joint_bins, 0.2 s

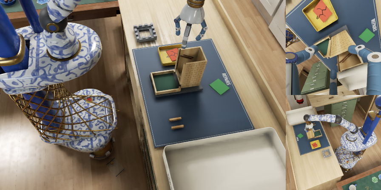R joints 3 38 -26 63 9 83 35, 571 -192 1077, -7 -10 -99, 49 -87 5, 76, tips 0 -46 147, 40 23 146, -40 23 147. Torso joints 533. Base. Camera 254 -860 1769, 11 53 -84, 98 -20 1

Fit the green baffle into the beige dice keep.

128 128 128 128 128 128 128 138 128 128 128 128 128 128 128 128 128 128 140 134 128
